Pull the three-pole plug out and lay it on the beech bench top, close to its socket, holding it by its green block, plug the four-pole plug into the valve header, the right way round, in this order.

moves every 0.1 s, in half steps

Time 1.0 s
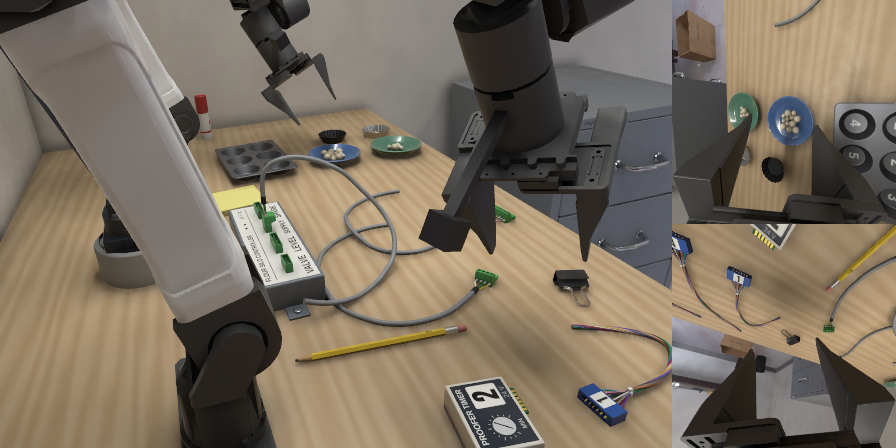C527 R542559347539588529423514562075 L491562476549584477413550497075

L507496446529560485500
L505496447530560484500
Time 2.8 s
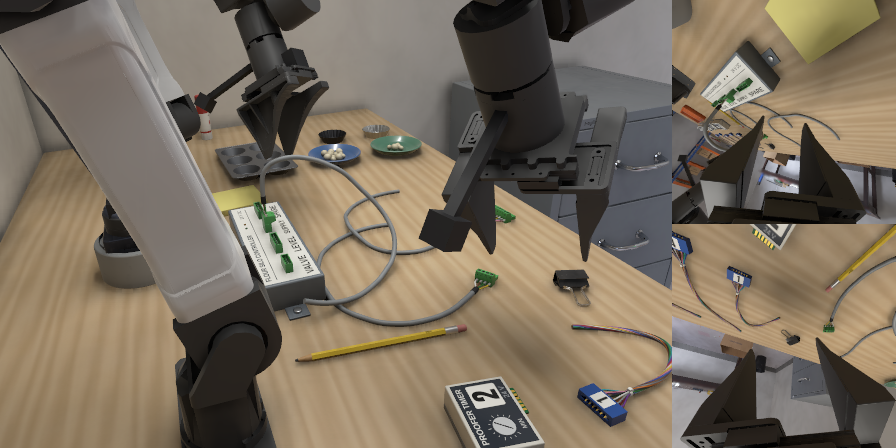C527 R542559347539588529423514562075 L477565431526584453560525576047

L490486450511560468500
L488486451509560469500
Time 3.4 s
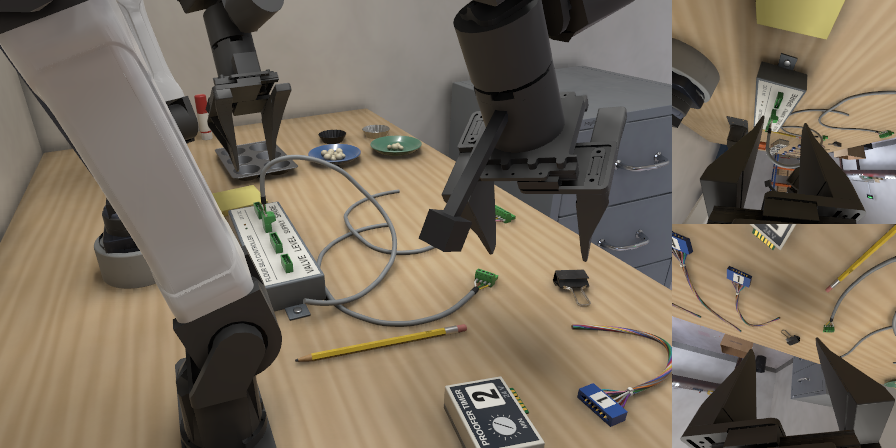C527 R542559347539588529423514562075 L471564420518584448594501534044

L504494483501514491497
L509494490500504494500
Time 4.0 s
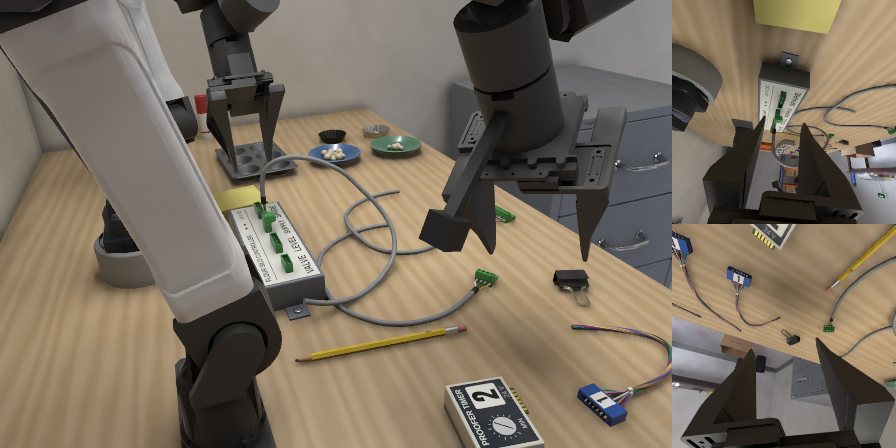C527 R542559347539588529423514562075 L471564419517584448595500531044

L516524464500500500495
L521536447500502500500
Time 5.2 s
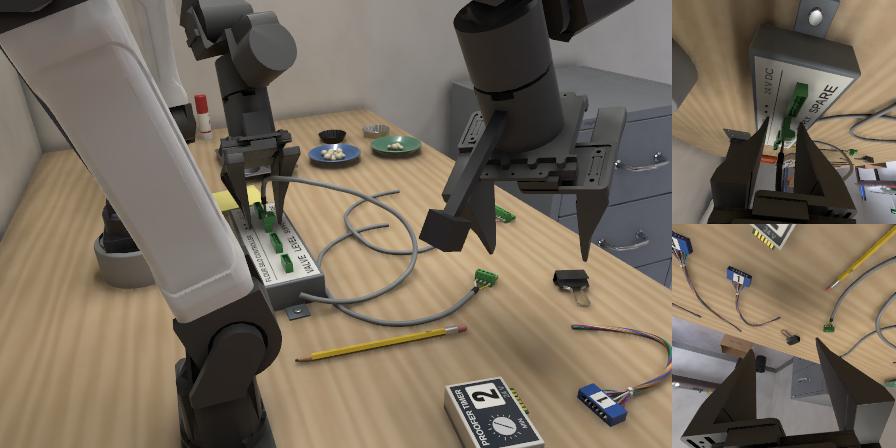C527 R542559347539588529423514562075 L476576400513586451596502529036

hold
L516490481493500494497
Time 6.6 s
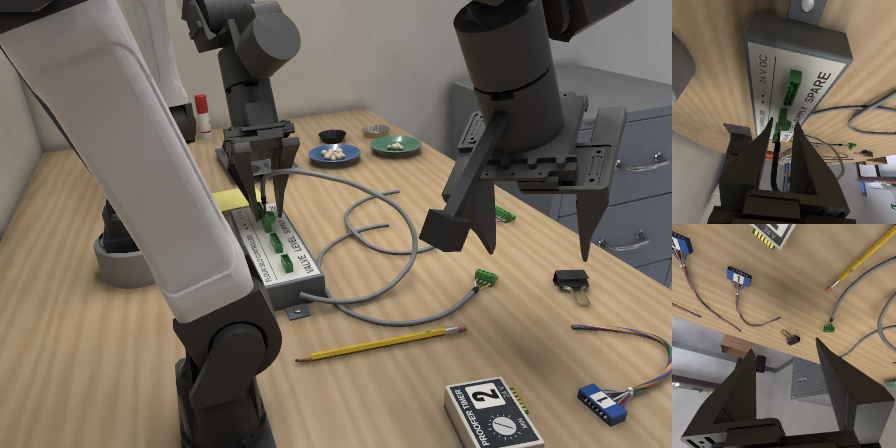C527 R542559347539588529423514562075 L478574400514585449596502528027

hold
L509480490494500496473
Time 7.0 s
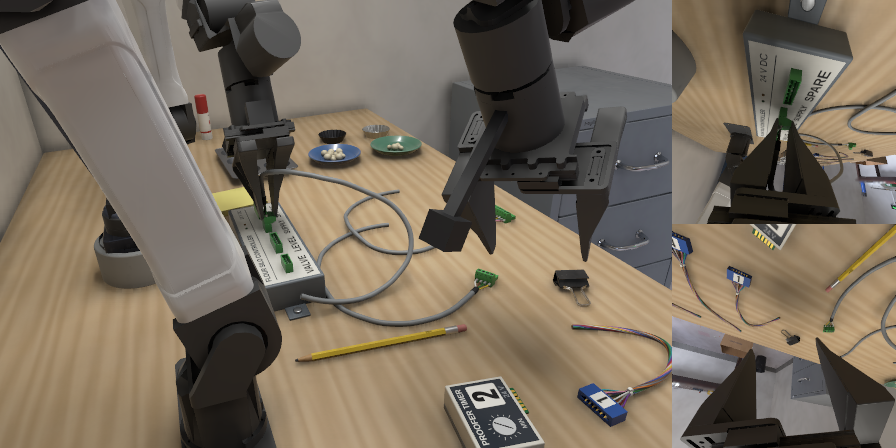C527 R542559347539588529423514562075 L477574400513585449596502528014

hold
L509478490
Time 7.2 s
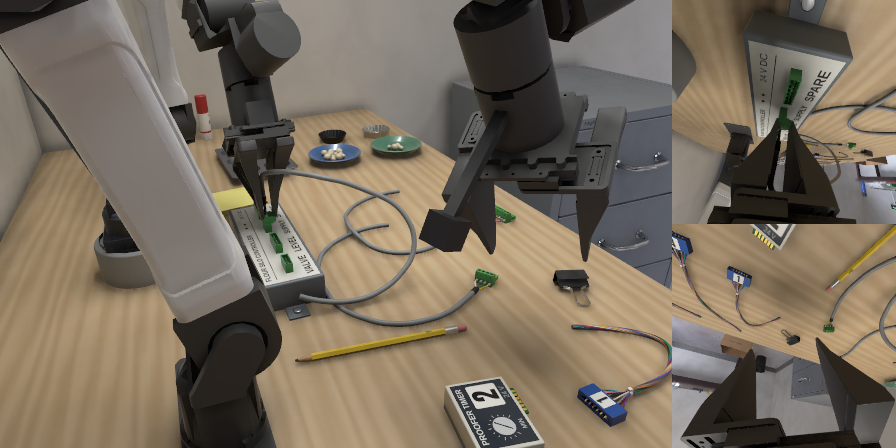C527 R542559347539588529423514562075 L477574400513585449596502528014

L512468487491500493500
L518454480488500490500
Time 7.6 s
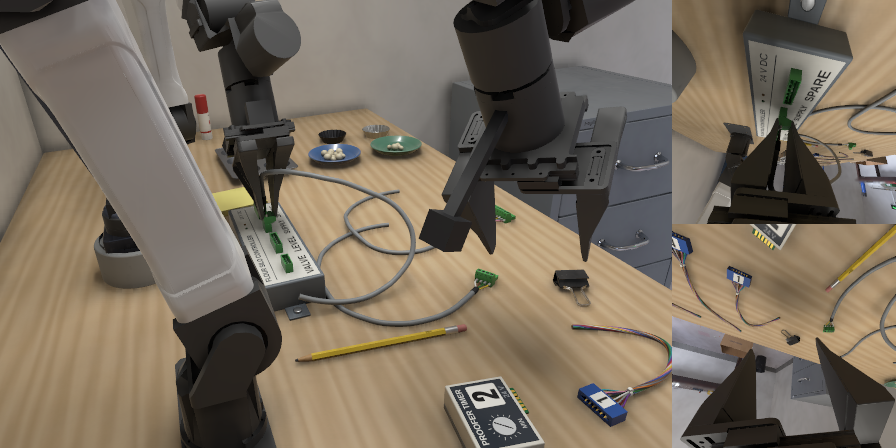C527 R542559347539588529423514562075 L477573400513585449596502528014

L537400456471500475500
L543382450468500472500
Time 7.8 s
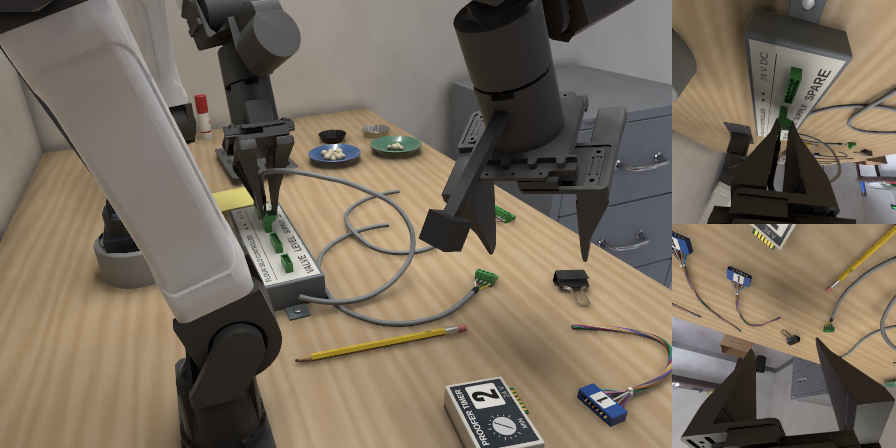C527 R542559347539588529423514562075 L477573400514584448596502528014

L547368444464502467500
L547380444465502469500
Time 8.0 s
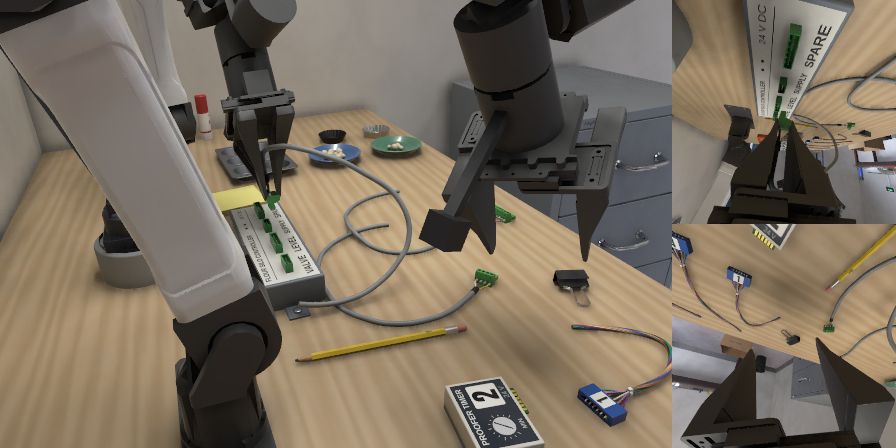C527 R541559347539588529423514562075 L481561395521577440596496528014

L529420463477502479500
L516446475484502487500
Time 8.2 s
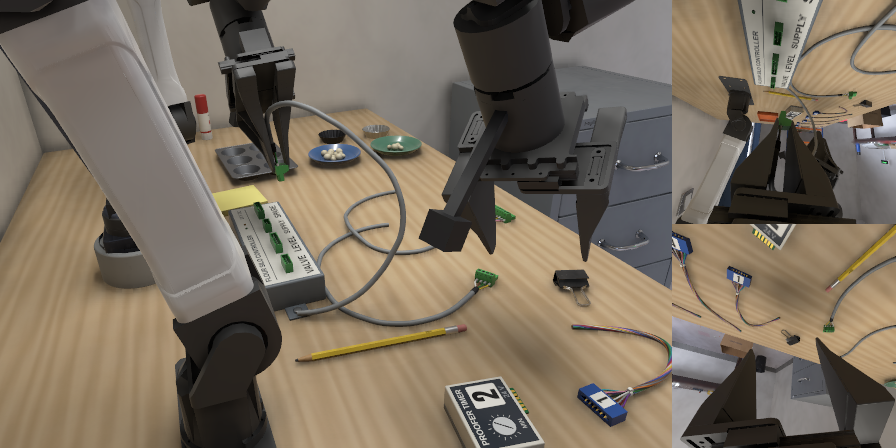C527 R542559347539588529423514562075 L484553392526571434595492529014

L512446476484502487500
L515434473482502486500
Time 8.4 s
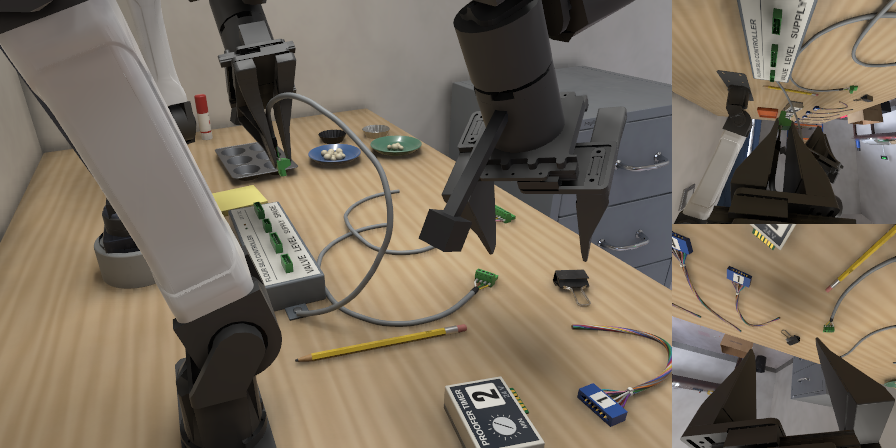C527 R542559347539588529423514562075 L485552391527569433595491529014

L515432473481502484500
L512438476484502485500
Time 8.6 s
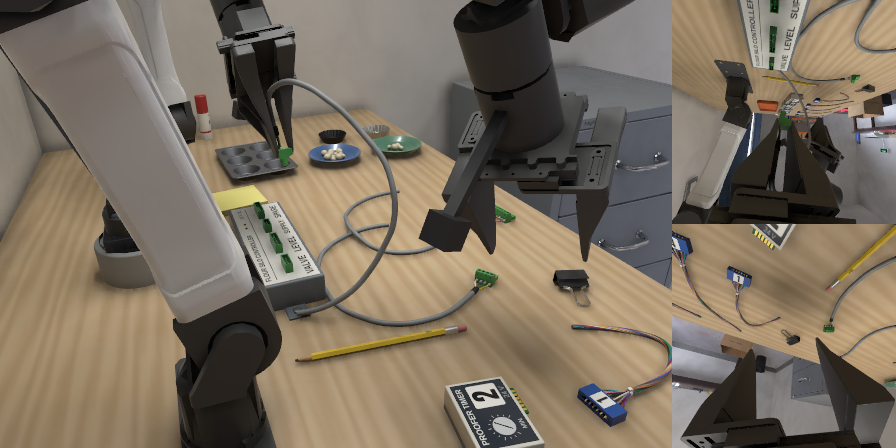C527 R542559347539588529423514562075 L486548389529565430595489529014

L508454482
hold
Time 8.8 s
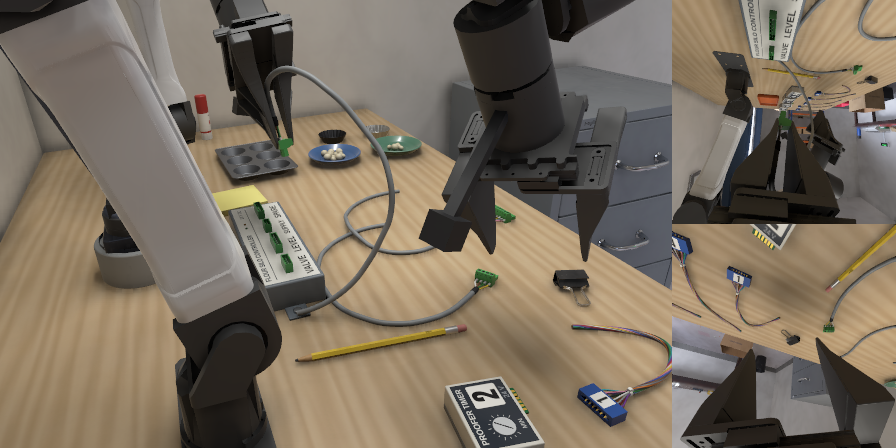C527 R542559347539588529423514562075 L487545388530563429595488529014

hold
hold
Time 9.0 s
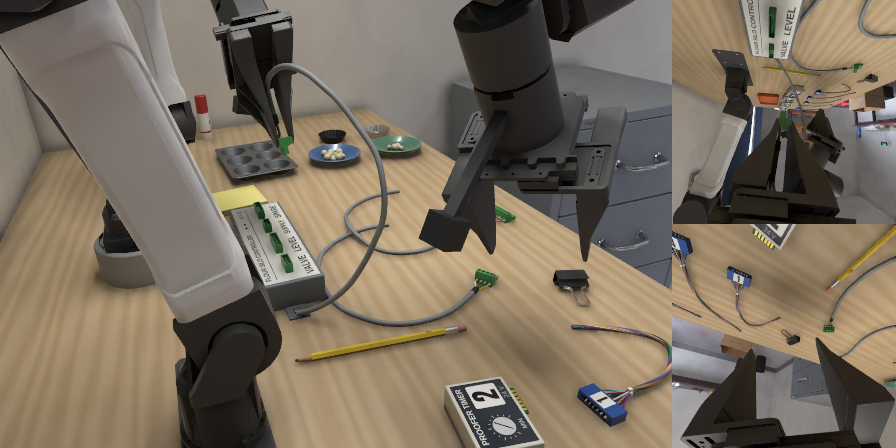C527 R542559347539588529423514562075 L487545388530563429595488529014

L505488507508482510500
L505500526525462527500
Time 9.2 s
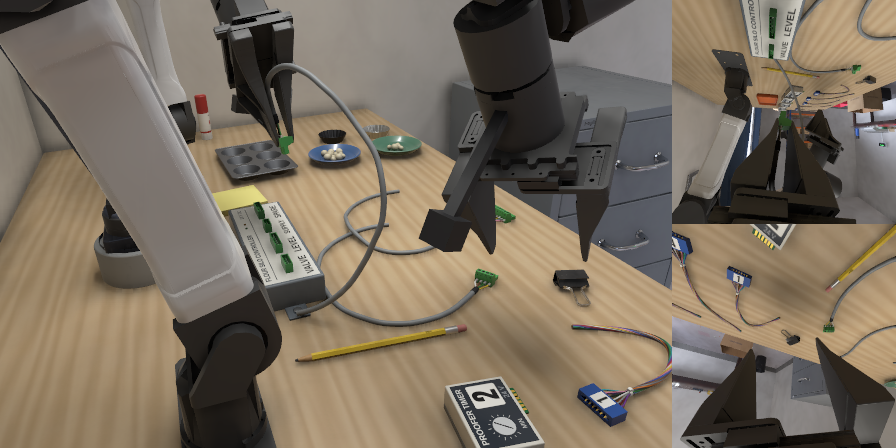C527 R542559347539588529423514562075 L487545389531566432594489533014

L507504542537442542500
L508506555540430549500
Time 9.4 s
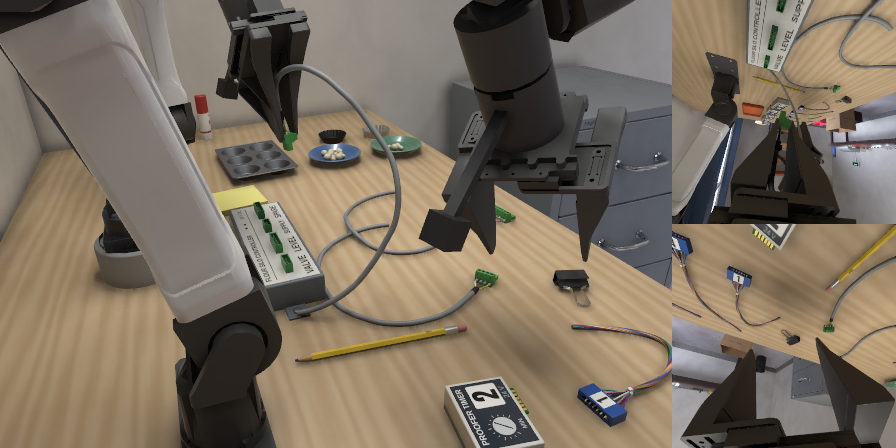C527 R541559347539588529423514562075 L488545393533578447587496549014

L504500561531420548500
L506494566523410543500
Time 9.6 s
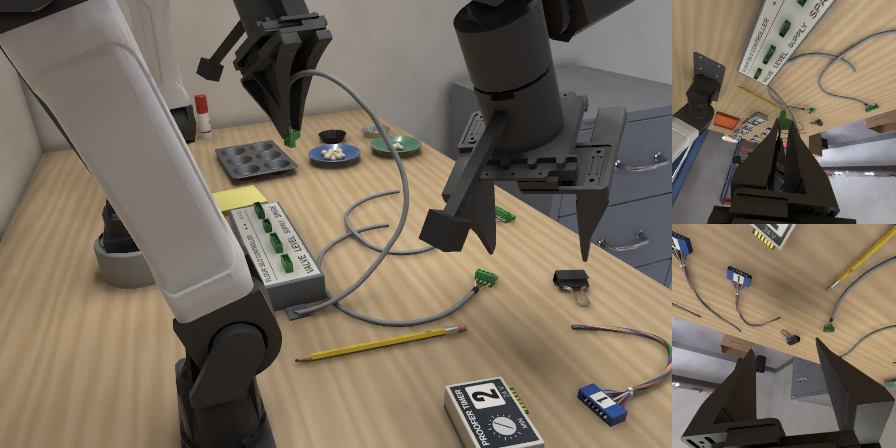C527 R542559347539588529423514562075 L488546399531588465572503569014

L509486569512404536500
L510482567502402529500
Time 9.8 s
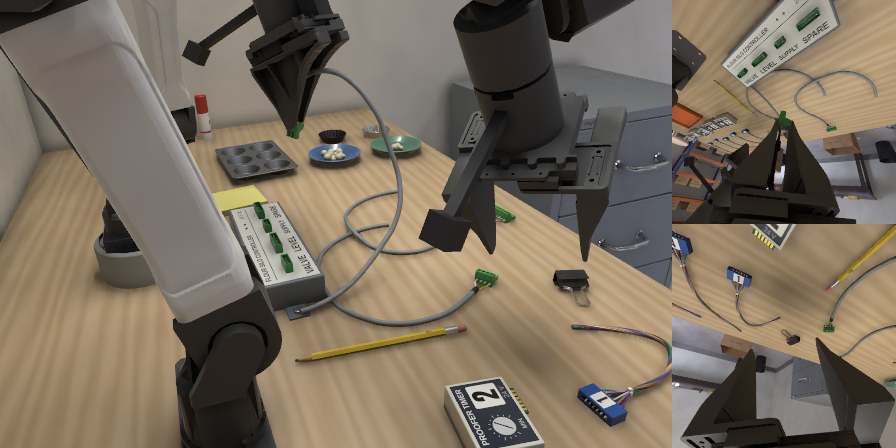C527 R542559347539588529423514562075 L488544405528594479545506589014

L508480566496400523500
L504480561493400520500
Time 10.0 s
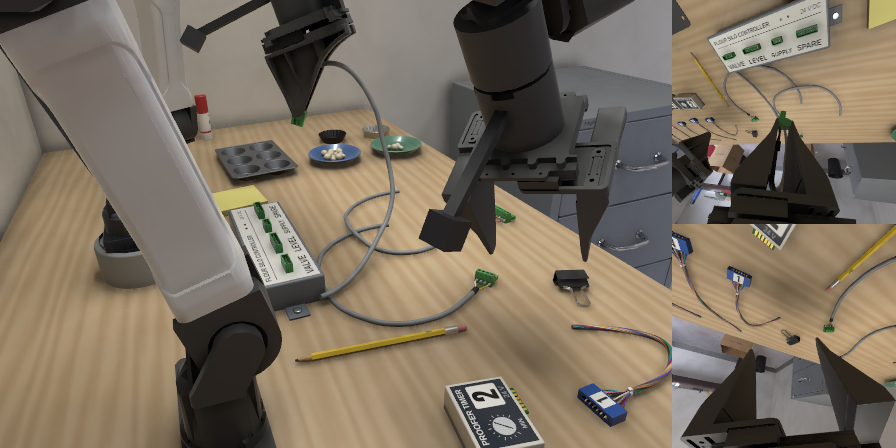C527 R542559347539588529423514562075 L489543412525596487512510599014

L500484556487400518500
L498484550482400515500
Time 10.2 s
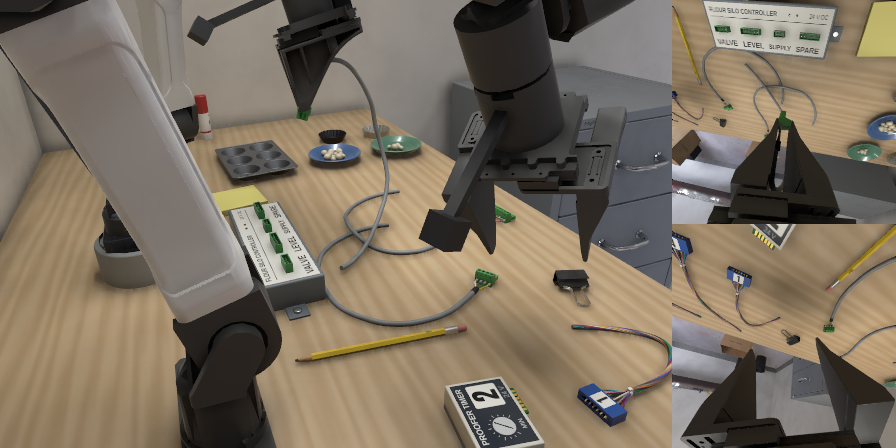C527 R542559347539588529423514562075 L490543417522597492477513597014

L498492546478400515500
L501502542475402514500
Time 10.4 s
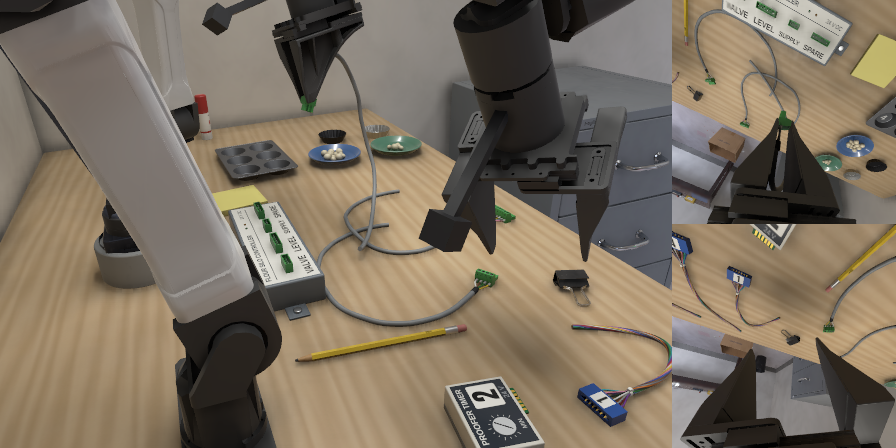C527 R542559347539588529423514562075 L491542421520598492445518582014

L500522534471404515500
L498542524468408516500
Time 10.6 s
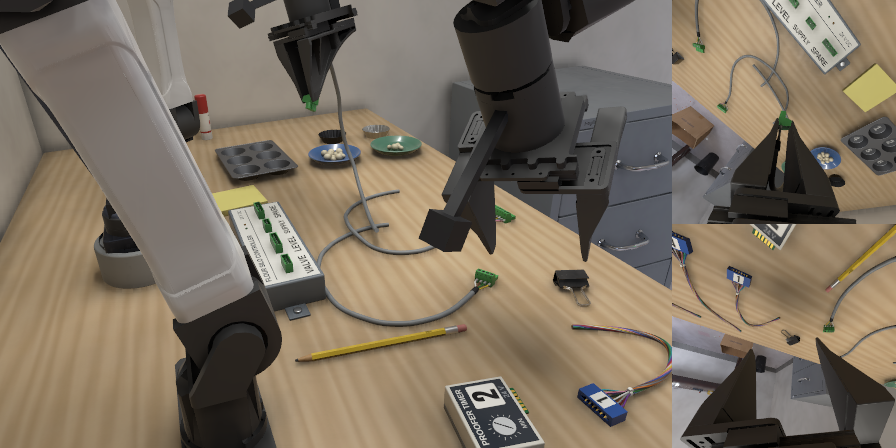C527 R542559347539588529423514562075 L491544425517598490421520558014

L497570508463424516500
L496592491458442514500
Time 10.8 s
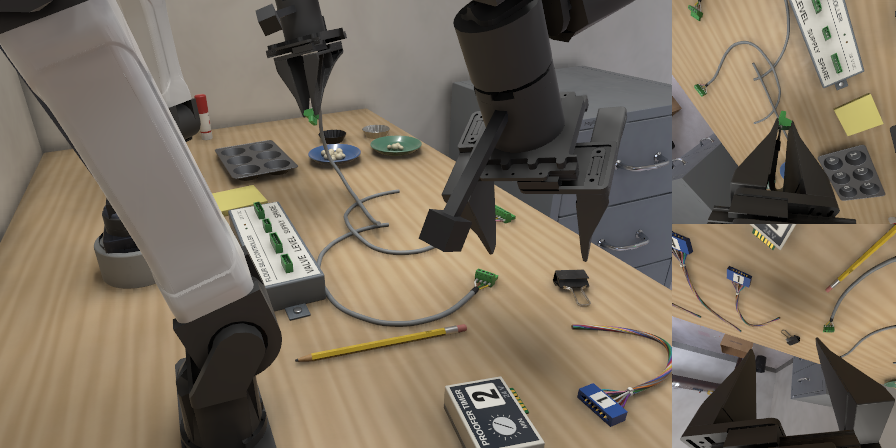C527 R542559347539588529423514562075 L490551426515598484407519531014

L497610480457460510500
L497612475460476507500
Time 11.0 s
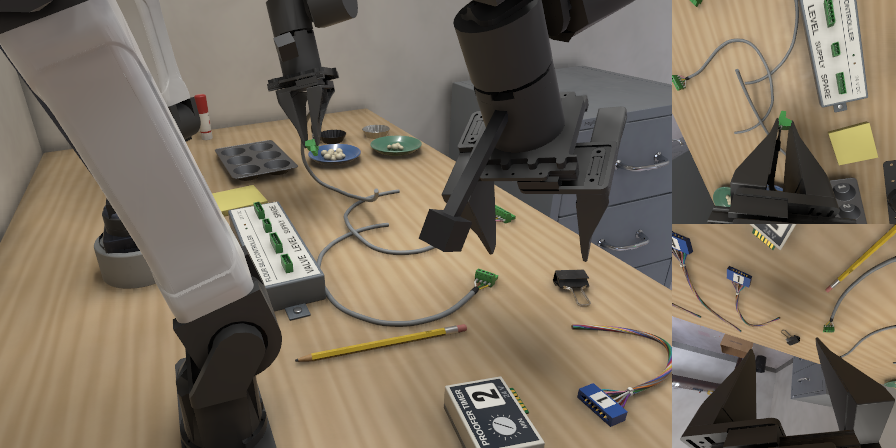C527 R542559347539588529423514562075 L490562424513595472403518514014

L499600479467488502500
L499586485475494501500
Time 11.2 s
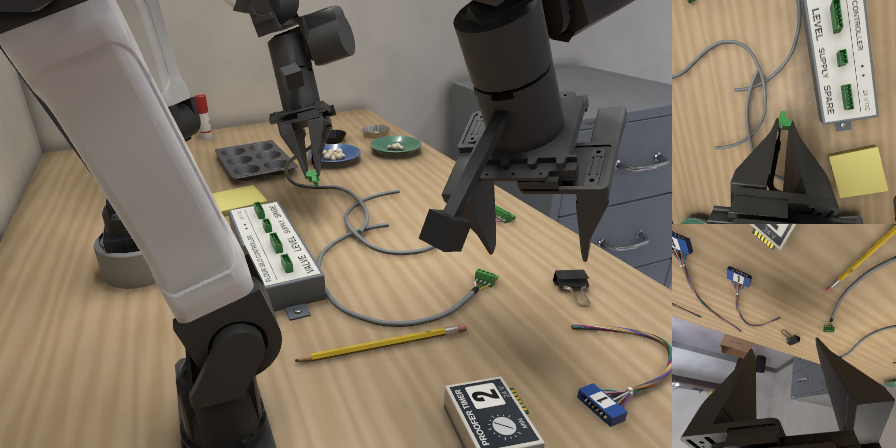C527 R542559347539588529423514562075 L490572421514591461402519507014

L497574493486496503500
L495560498
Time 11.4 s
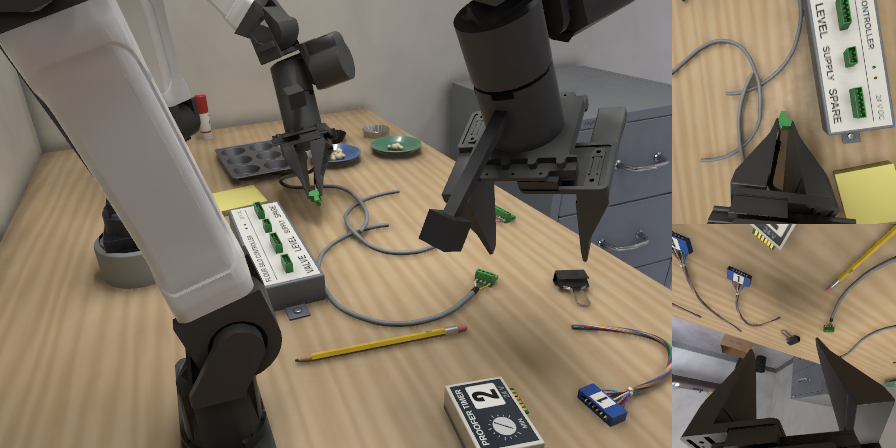C527 R542559347539588529423514562075 L490578420515589456402519505014

L494548502497498503500
L495536504
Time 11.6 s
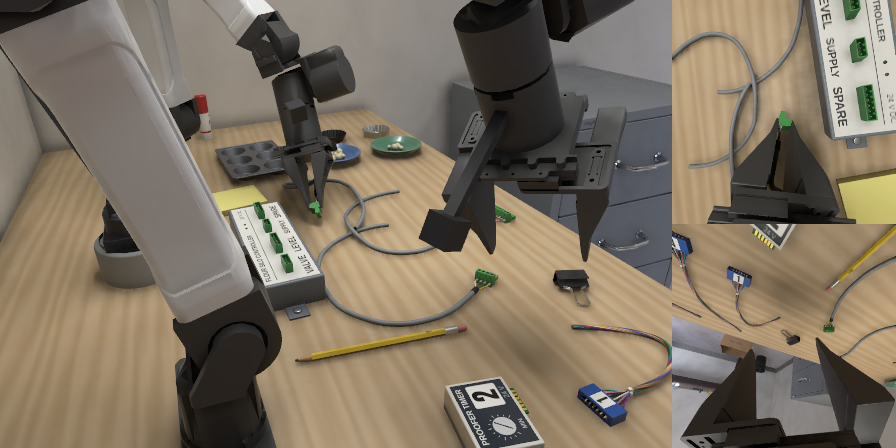C527 R542559347539588529423514562075 L490583420515588456402519505014

L495524504
L498512501
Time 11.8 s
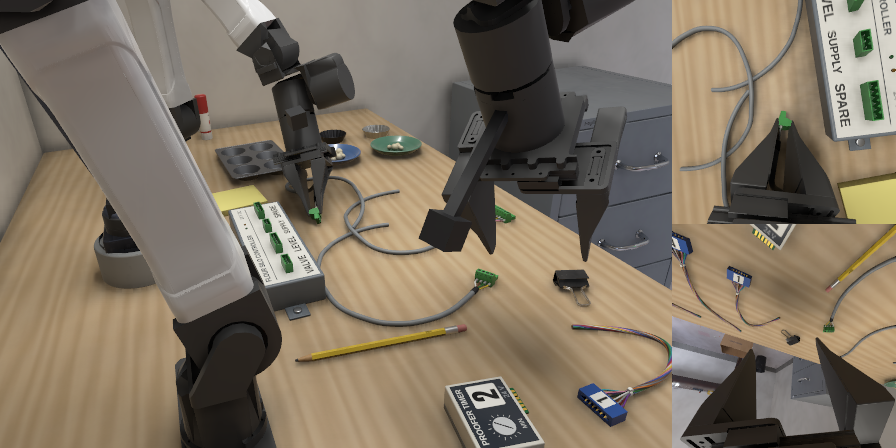C527 R542559347539588529423514562075 L490584420515588455402519504014

hold
hold
L497512503501500502518
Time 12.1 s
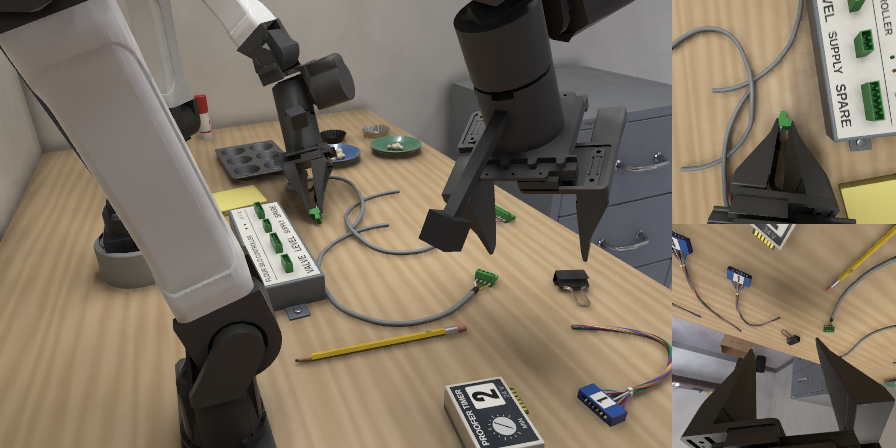C527 R542559347539588529423514562075 L490584420515588455402519504014

hold
L496510501
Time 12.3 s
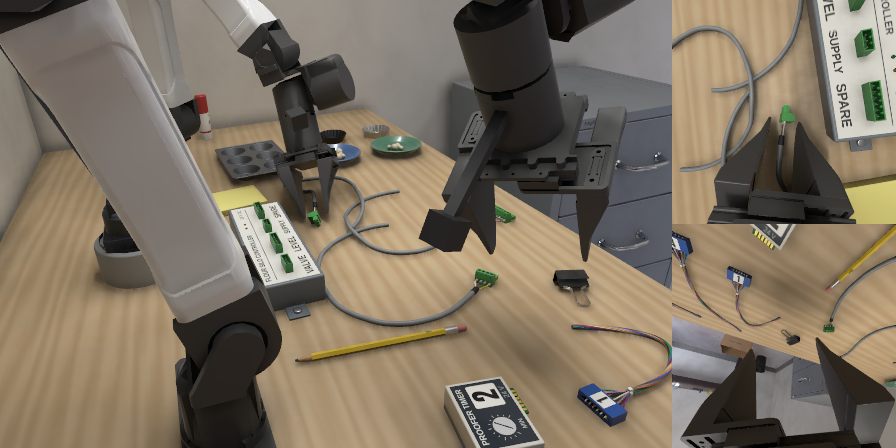C527 R542559347539588529423514562075 L490585420515588455402519504032

hold
R502504523501496504500 L499494503
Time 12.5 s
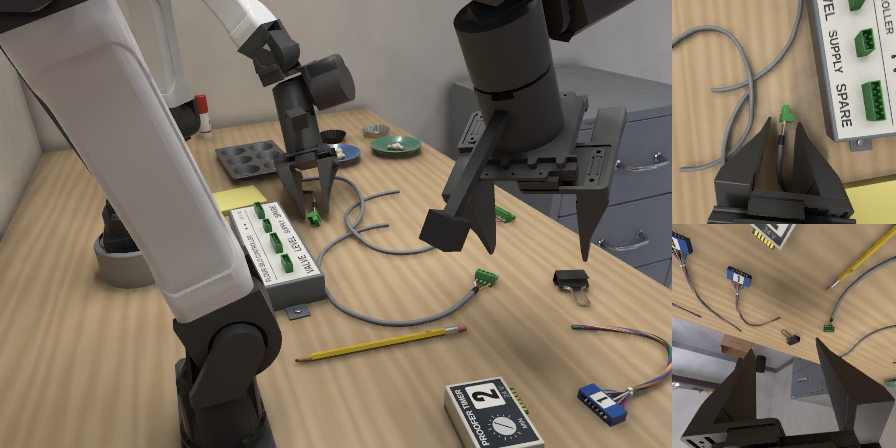C527 R542559347539588529423514562075 L490585420515588455402519504032

R505508564505490509500 L500466500499498498500
R509512591507486512489 L501434504500500496500
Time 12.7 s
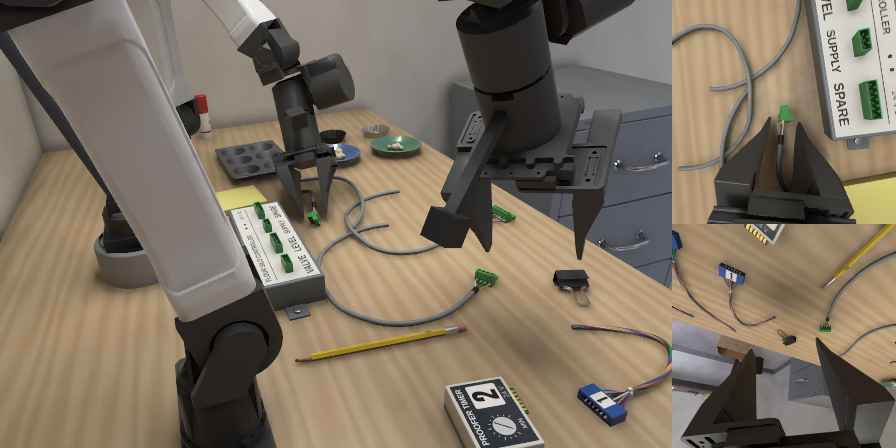C527 R541561352535589531421510560075 L489583420514588455402517504032

R507510592507486512500 L506412511503502490500
R501510581506488511477 L503404531510510486500
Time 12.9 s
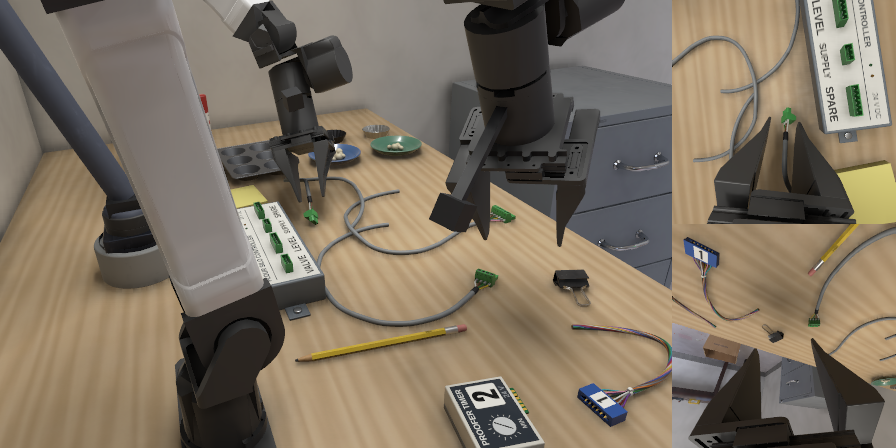C527 R542562360529590534417506556064 L489576421515588456402519505032

R493510578506488511500 L496400562518518480500
R494508562504490509500 L490406587523526483500
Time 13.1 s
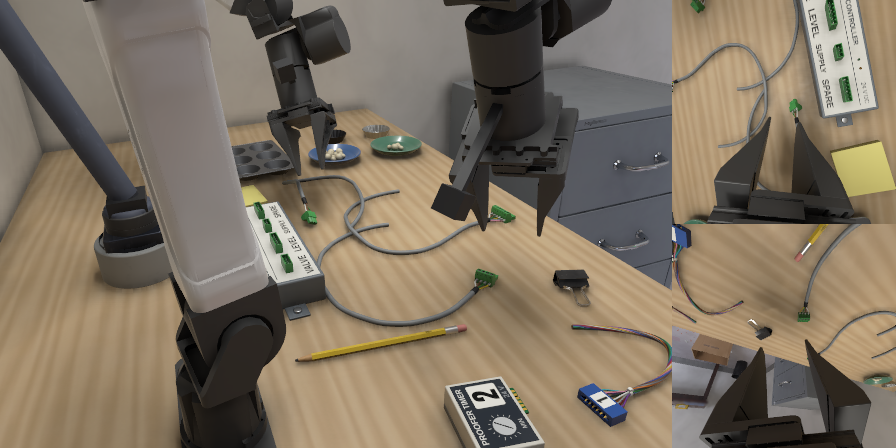C527 R541564367525590536415502553050 L489567426518589459404525512032

R497504537 L485418602528534494500
R500500517 L485434602528536506500
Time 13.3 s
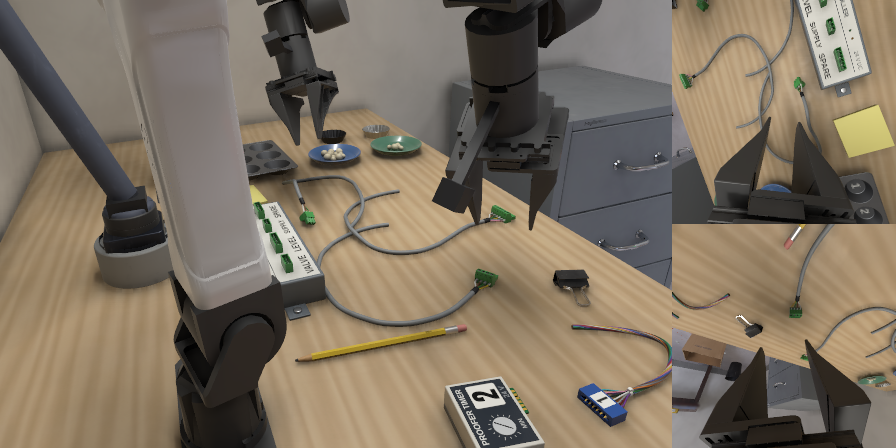C527 R541564371522590536414501551050 L488559436517592465407527525032

R499498509503500501500 L484452587523532515500
L487474563513522517500
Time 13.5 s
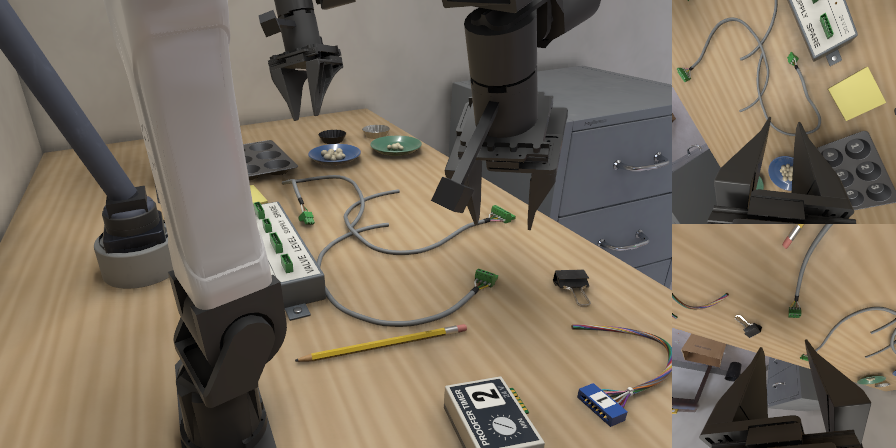C527 R541564371522590536414501551050 L487553445510595472410521537032

L491488533506510511500
hold
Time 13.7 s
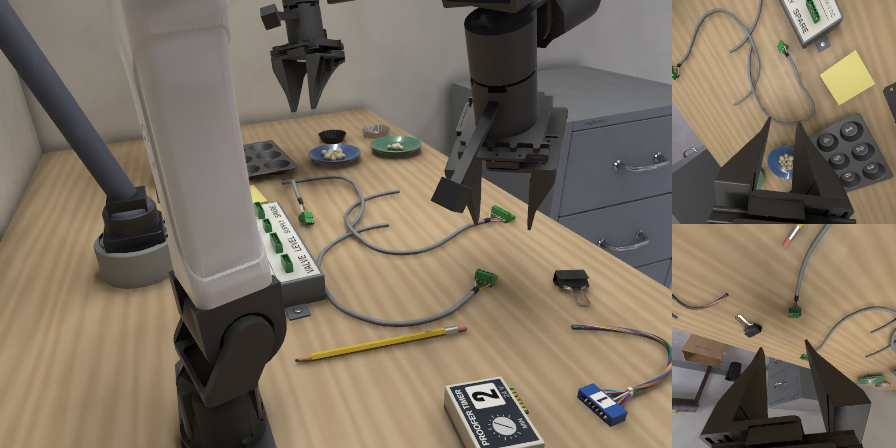C527 R541564371522590536414501551050 L486552448505596473411516542032

hold
hold
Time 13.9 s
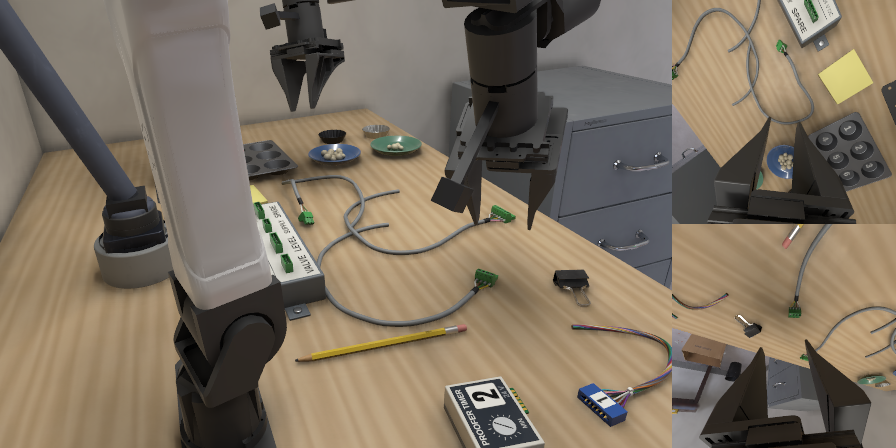C527 R541564371522590536414501551050 L486552448505596473411516542032

R493516515518512495500
R485536523531524491492
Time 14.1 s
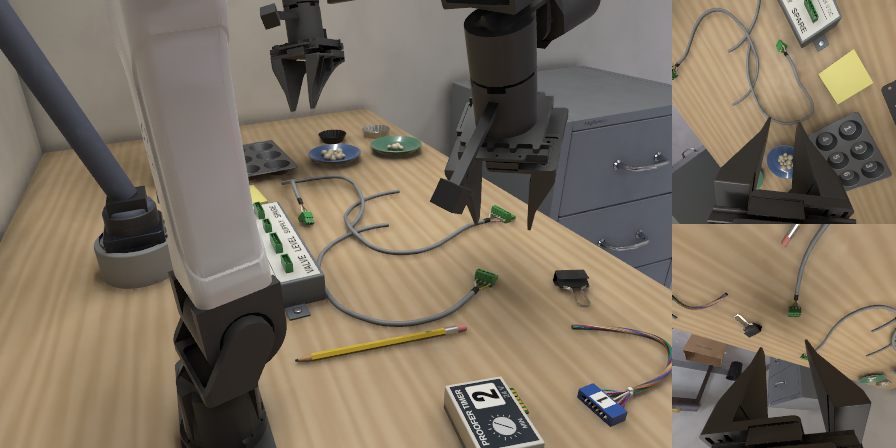C527 R541565372525589539416500554050 L486552448505596473411516542032

R479554523533528492500
R483552523528524496500
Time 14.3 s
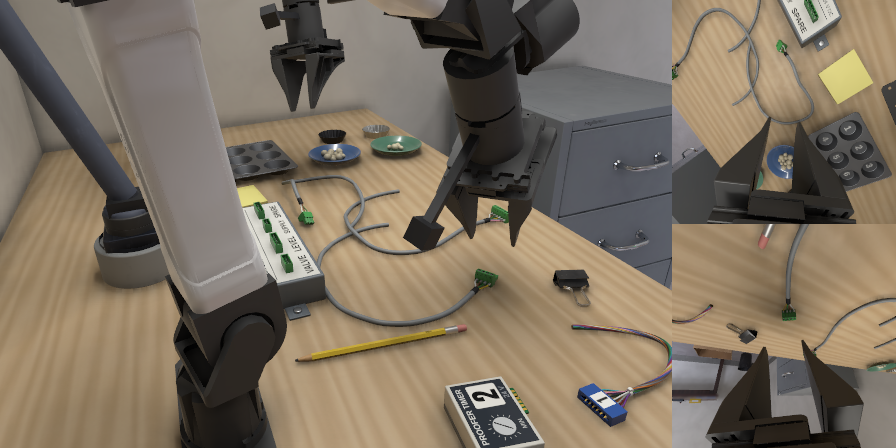C527 R539571374531584545422496562042 L486552448505596473410516542032

R490532519521514499500
hold
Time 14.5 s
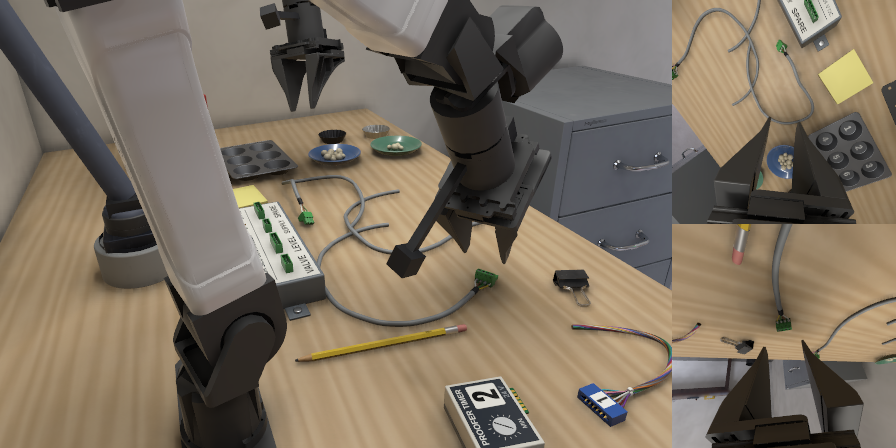C527 R538575375535580548426492566042 L486552448505596473411516542032

R498498505506500498500
R495498504
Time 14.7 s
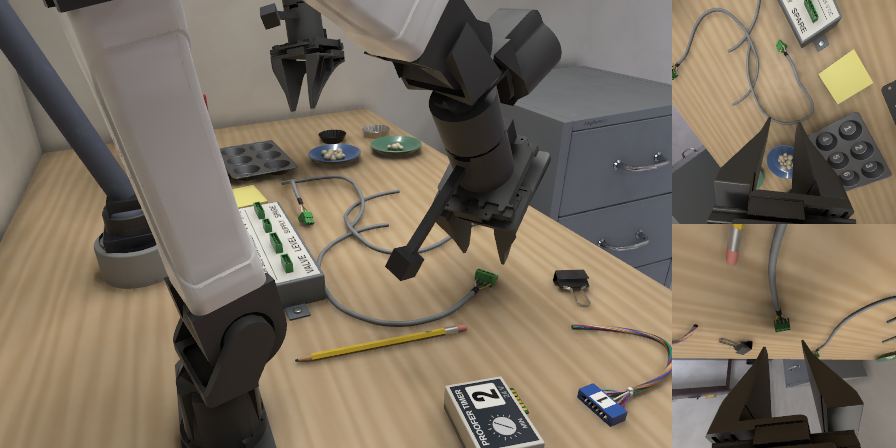C527 R538575375535580549426492567042 L486552448505596473410516542032

hold
R498500505506500498500
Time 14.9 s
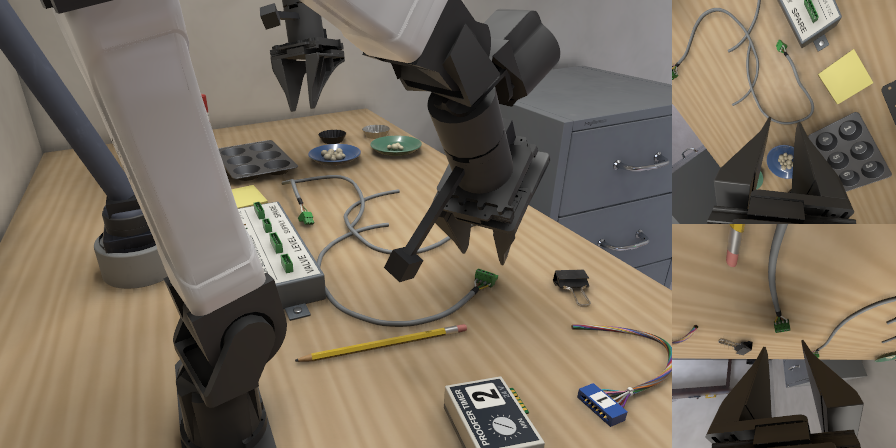C527 R538575375535580549426492566042 L486552448505596473411516542032

R501512504512502491500
R502524506518504487497
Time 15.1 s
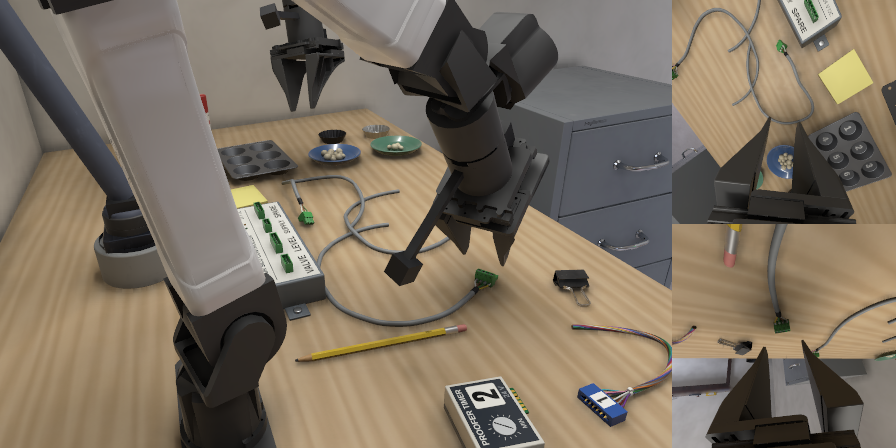C527 R538576375537578551426492567042 L486552448505596473411516542032

R502530506520506486500
R504528505518506487497
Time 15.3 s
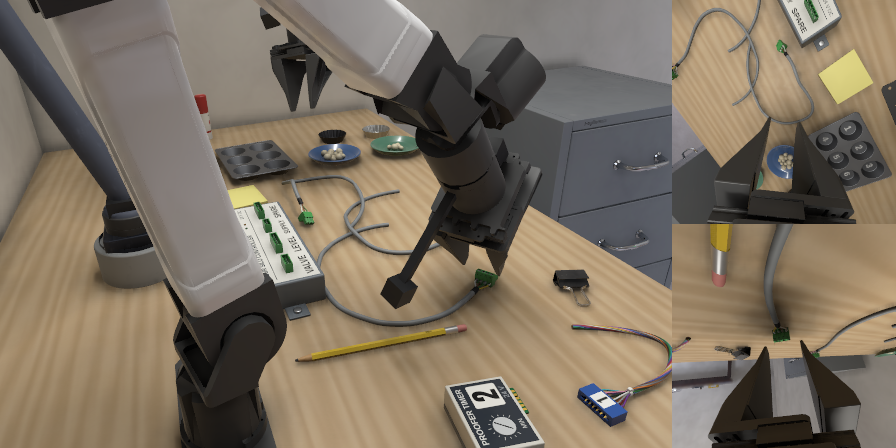C527 R538580376542573555427491567039 L486552448505596473410516542032

R503528501
R497526499506502498500
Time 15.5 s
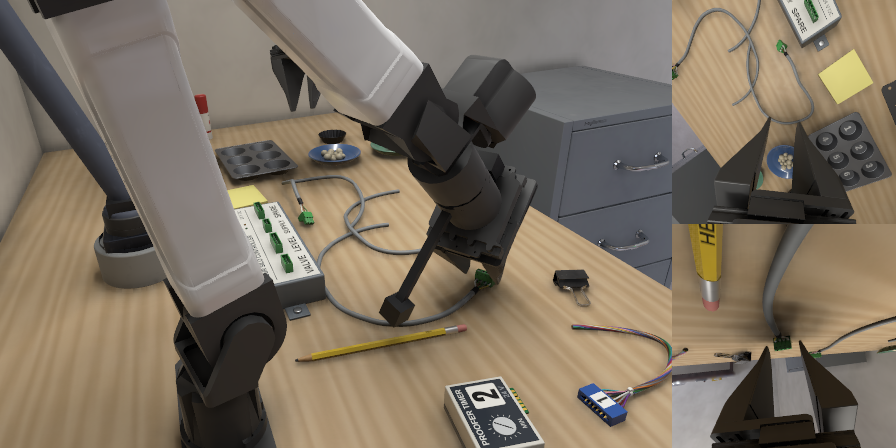C527 R539583376545569557427492568036 L486552448505596473411516542032

R497520499
R495516498501500504500
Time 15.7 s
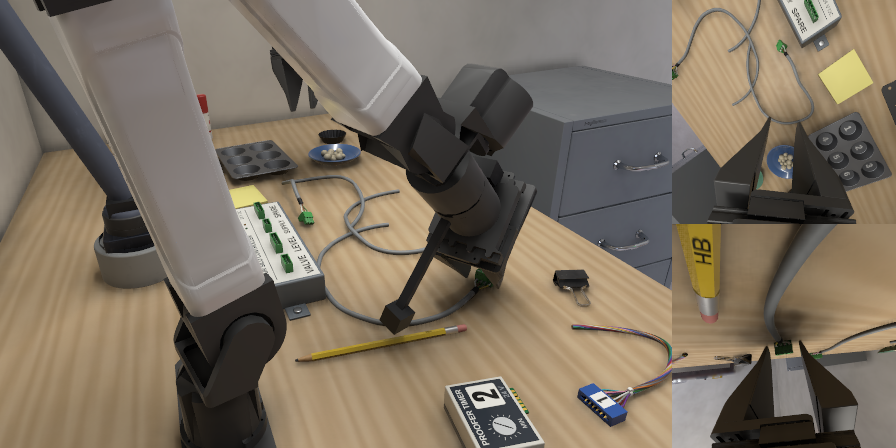C527 R539584376546568557427492568036 L486552448505596473411516542032

hold
hold
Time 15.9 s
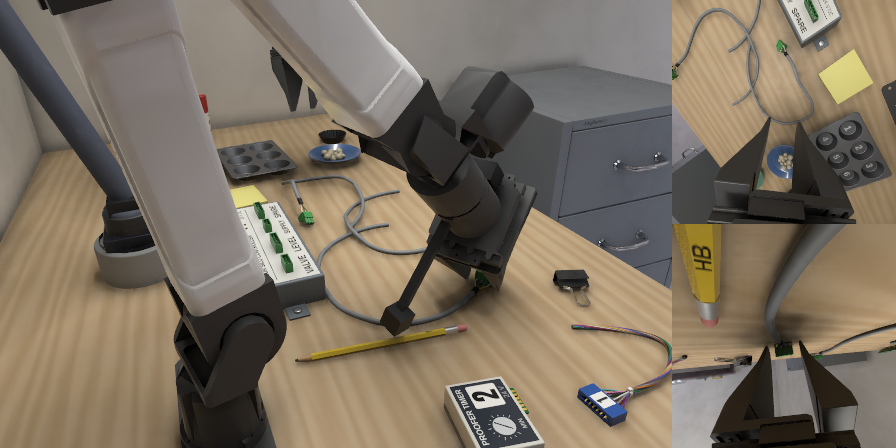C527 R539584376546568557427491568036 L486552448505596473411516542032

R495508498501500504464
hold
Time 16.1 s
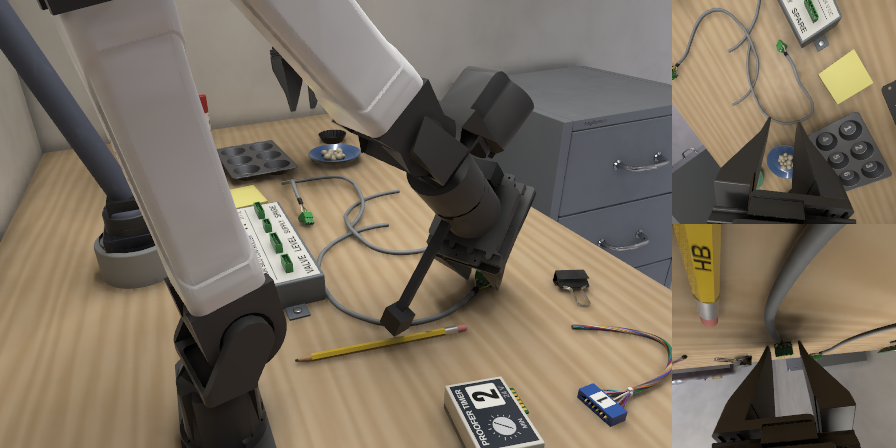C527 R539584376545568558427491568024 L486552448505596473411516542032

hold
hold
R496504500
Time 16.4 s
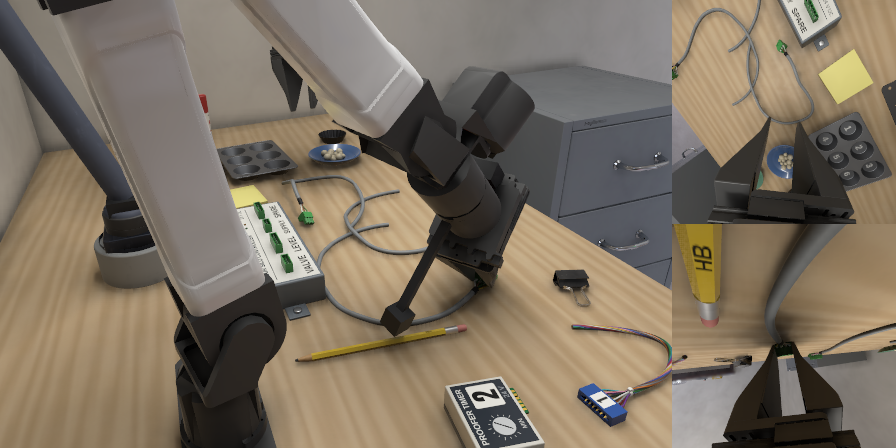C527 R539584376545568558427491568020 L486552448505596473411516542032

R496482501501500502500
R494456502503502503500
